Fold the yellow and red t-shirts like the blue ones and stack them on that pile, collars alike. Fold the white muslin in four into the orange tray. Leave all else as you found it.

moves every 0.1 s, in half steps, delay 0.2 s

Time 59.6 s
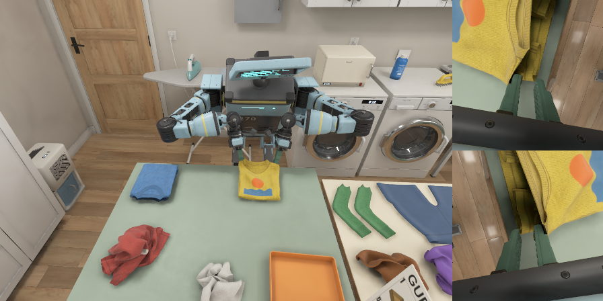C538 R515709488518591463494463407020e429670503 L556709485477591465506537593020e646657491

hold
hold
hold
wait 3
R490496497503500500500 L493498492506486499506
R480494497503500500503 L487496485511474499513
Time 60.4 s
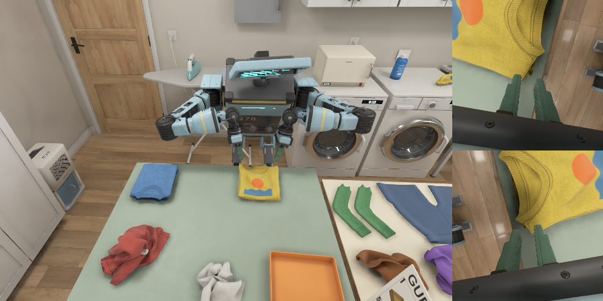C538 R515705490519593468494469405020e429668503 L557705487477593471506531595020e646654492

R474492495503500500500 L481496483511468499500
R475492496504500501500 L482496484511468499507
R477492497506500499500 L483496482511468499500e468488486
R477492497e477490520 L485496481511468499506
R475492496503500500500 L483496482511468499500
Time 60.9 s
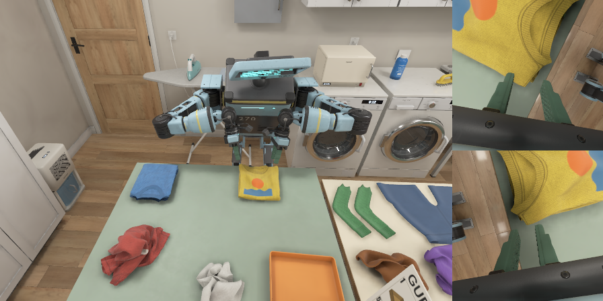C538 R510704489519594471494472404023e424667506 L554705484484595475486523596040e640654488

R475492496504500501503 L483496482511468499507
R476492494506500499500 L483496482511468499500
R476494494 L482496484511470499507
R475494496504500501500 L483496482511470499500
R477492497504500501500 L483498482511468499506
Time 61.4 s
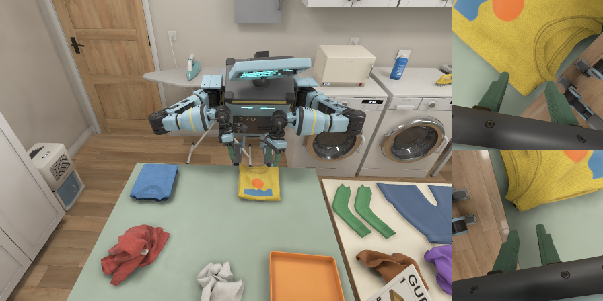C538 R504702488519595475494476403026e418666511 L549704479492598482458513590053e631652485

R476492494503500500500 L483498482511468499500
R475492496503500500503 L483496482511468499507
R475492496506500499500 L483496482511470499500
R478492496 L483496482511470499507e474494495
R476494494504500501500 L483498482510468497500e475490496
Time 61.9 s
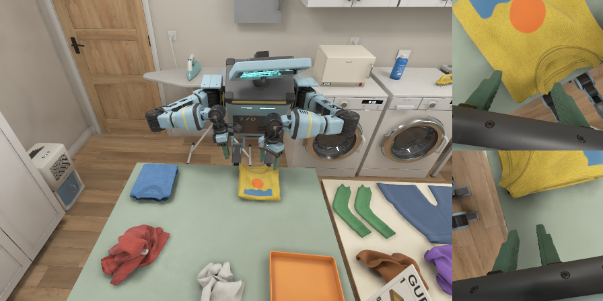C538 R497700487519596478494479402029e414665516 L545703474497600491434505575073e624652483

R475494496504500501503 L485498483510468497506
R471496495506500499500 L485504483506470499500
R468500496508500499500 L485512483502472501506
R466500494510500500500 L487516485499472502500
R466500492510500500504 L487516485500472500506
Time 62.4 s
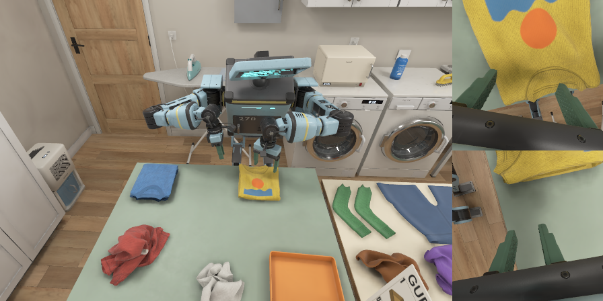C538 R491698486520596483494484402032e410664521 L541702470500600500415500553086e617651481

R466500492508500499500 L489516484500472500500
R466502494508500499500 L488518483500474500506
R466502494510500500500 L487516485500474500500
R468500493510500500504 L487516485500472500506
R468500493508500499500 L488516483499472502500
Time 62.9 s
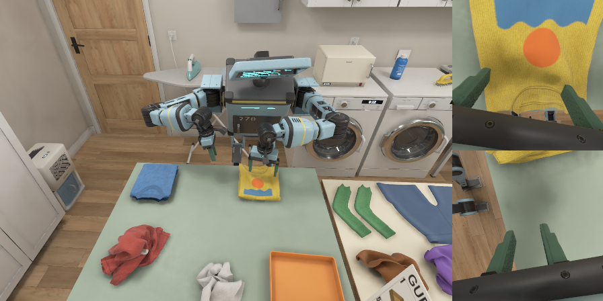C538 R482698484521597491494492400036e407665526 L537707465500600500404500529104e613654480

R469500494507500501500 L488516486499474502500
R480500497 L493508492500484500500
hold
R500500500 L500500500
hold
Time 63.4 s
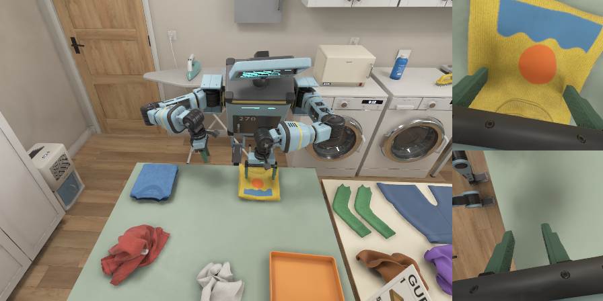C538 R474698482521598498494500400040e405665529 L534710462500600500400500507110e610656480

L500502500
L500508500
L500518500e500500500
L500522500
L500520500
L500522500
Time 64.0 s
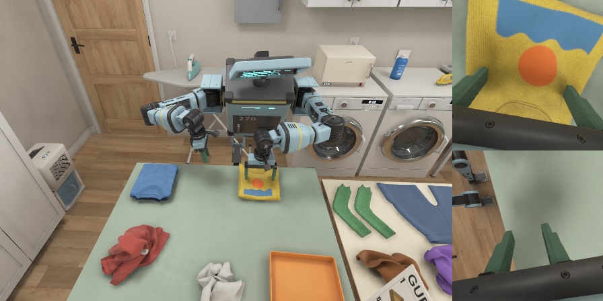C538 R474698482520598498494499400040e405665529 L534712462500600500400500507110e609656480

L501522498
hold
L500504500
hold
hold
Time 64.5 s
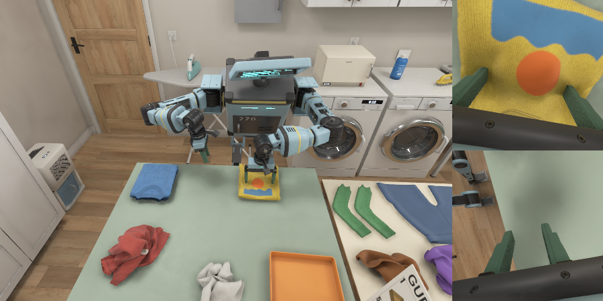C538 R474698482520598498494499400040e405665529 L534717462500600500400500507110e609658480

L501504496500510500500
L501504493500520500500
L500502490500524500500
L499502489500524500500
L497502490500524500500
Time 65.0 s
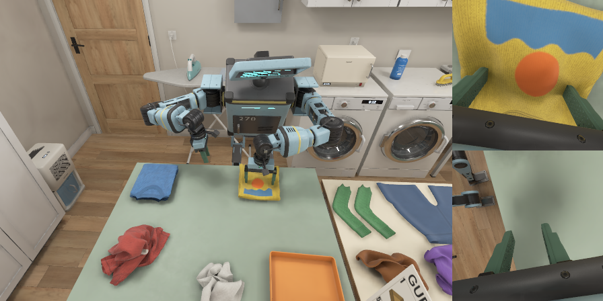C538 R474698482520598498494499400040e405665529 L534717461500600500401500516110e609659480

L499502492500524500500
L500502490500524500500
L500502490500524500500
L500502490500526500500
L499502492500524500500
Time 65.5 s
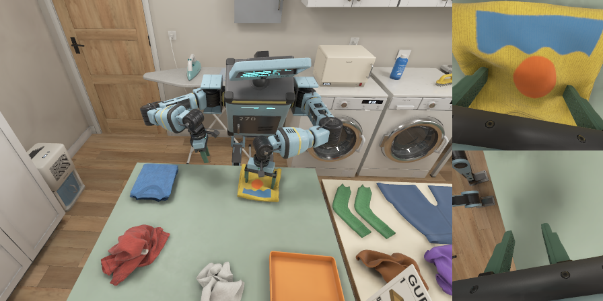C538 R474698482520598498494499400040e405665529 L534717458500600500407500536110e608659479

L499502494500514500500
hold
hold
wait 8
L500502503500494500500
L501502506500484500500
